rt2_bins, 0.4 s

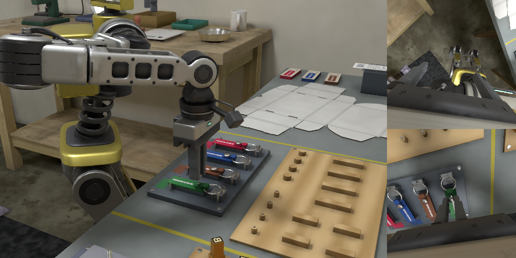R 149 -453 56, 0 0 -100, -67 -74 0, 14. L 180 214 303, 0 0 -100, 0 -100 0, 110. Base. Camera -52 -1162 457, 24 89 -39, 96 -26 0

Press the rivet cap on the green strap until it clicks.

0 128 128 131 128 128 128 235 128 128 128 128 128 128 0 128 128 128
